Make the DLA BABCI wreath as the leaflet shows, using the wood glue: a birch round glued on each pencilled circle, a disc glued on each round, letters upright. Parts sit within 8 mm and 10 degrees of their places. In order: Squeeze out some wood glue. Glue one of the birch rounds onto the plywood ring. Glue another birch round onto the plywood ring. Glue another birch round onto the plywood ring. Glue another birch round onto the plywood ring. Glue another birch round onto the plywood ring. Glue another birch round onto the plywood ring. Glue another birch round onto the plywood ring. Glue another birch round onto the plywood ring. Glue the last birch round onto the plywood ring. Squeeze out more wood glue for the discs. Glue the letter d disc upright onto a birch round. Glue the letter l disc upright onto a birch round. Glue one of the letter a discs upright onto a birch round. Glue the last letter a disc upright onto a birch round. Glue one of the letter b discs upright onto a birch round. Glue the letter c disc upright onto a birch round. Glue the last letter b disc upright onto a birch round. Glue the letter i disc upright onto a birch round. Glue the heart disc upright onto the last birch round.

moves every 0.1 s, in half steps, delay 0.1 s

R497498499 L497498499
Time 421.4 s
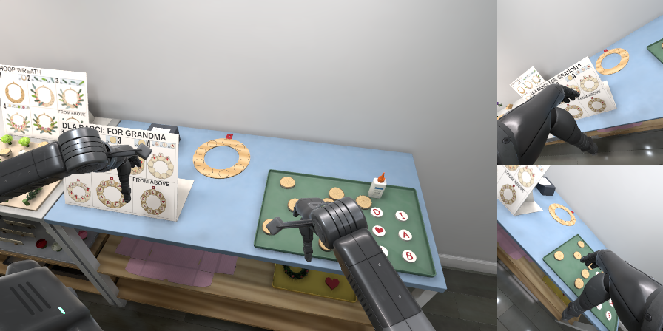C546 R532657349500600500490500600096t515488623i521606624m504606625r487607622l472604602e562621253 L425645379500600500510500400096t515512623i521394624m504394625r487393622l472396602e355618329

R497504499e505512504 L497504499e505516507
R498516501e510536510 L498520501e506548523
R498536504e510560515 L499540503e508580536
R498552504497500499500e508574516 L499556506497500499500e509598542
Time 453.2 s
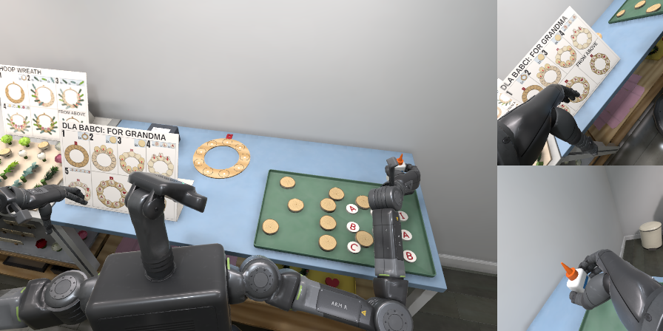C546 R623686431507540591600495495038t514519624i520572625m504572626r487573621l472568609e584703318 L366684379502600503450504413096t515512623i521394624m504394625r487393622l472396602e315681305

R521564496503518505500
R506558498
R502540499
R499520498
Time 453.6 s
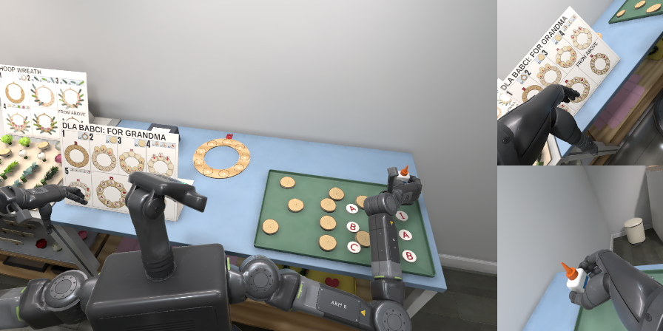C546 R628697430516538591599498483038t515519624i520572625m504572626r487573621l472568609e584705317 L366684379502600503450504413096t515512623i521394624m504394625r487393622l472396602e315681305

R498506501
hold
hold
hold
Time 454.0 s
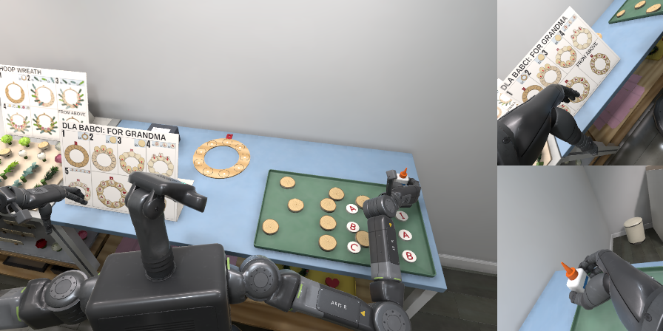C546 R628699430516538591599498484038t515519624i520572625m504572626r487573621l472568609e583705317 L366684379503600503450504413096t515512623i521394624m504394625r487393622l472396602e315681305

hold
R497498499
R496498500
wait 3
R498508501499500498500
R498518501
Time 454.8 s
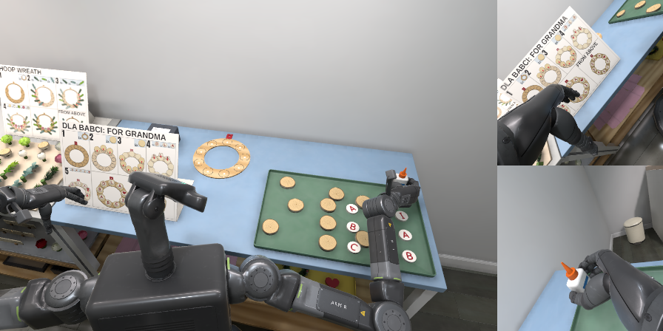C546 R628699430516538591599498484038t515519624i520572625m504572626r487573621l472568609e583705317 L366684379503600503450504413096t515512623i521394624m504394625r487393622l472396602e315681305

R499524498499500498500
R499522498
R497516499
R498510501t501509498i500495499
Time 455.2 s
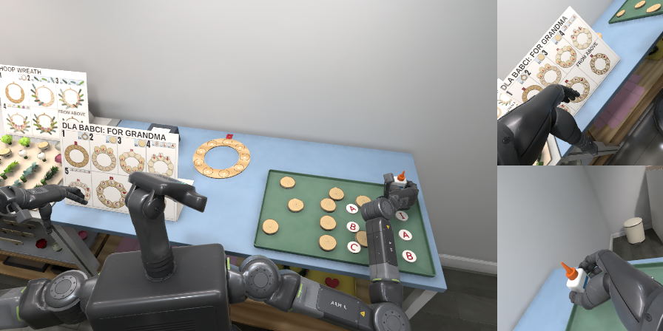C546 R628704430516538591599497484038t515519624i520572625m504572626r487573621l472568609e583706316 L366684379503600503450504413096t515512623i521394624m504394625r487393622l472396602e315681305

R500504500t500503500i500498500m500499500
Rt500499500i500501500m500501500r500501500l500501500
Rt500499500i500501500m500502500r500502500l500502500
Rt500498500i500502500m500502500r500503500l500503500
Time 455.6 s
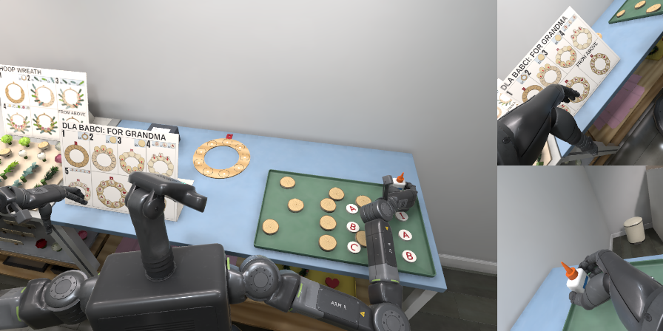C546 R628705431516538591599497484041t515518625i520573626m504573626r487573621l472568609e583706316 L366684379503600504450504413096t515512623i521394624m504394625r487393622l472396602e315681305

Rt500498500i500502500m500503500r500503500l500503500
Rt500495500i500506500m500506500r500505500l500507500
Rt500491500i500511500m500511500r500510500l500517500
Rt500491500i500510500m500510500r500510500
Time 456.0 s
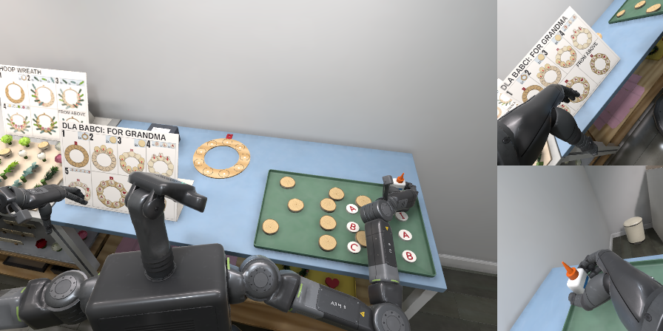C546 R628705431516538591599497484049t515514625i521578626m504578626r487578621l472575609e583706316 L366684379503600503450504413096t515512623i521394624m504394625r487393622l472396602e315681305

hold
Rt500498500l500503500
hold
hold
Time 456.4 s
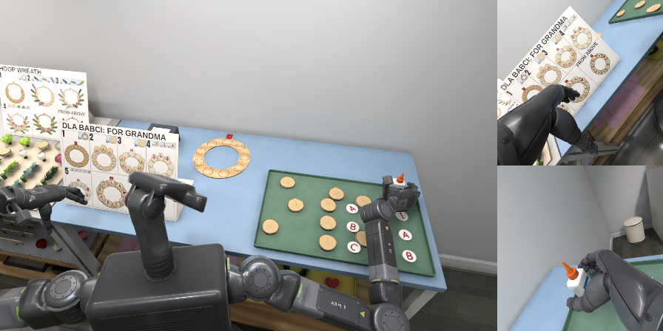C546 R628705430516538591599497484065t515507625i521586626m504587626r487587621l472588609e583706316 L366684379503600503450504413096t515512623i521394624m504394625r487393622l472396602e315681305

Rl501500500
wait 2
R496490486e495510492
R492480469
R490468450
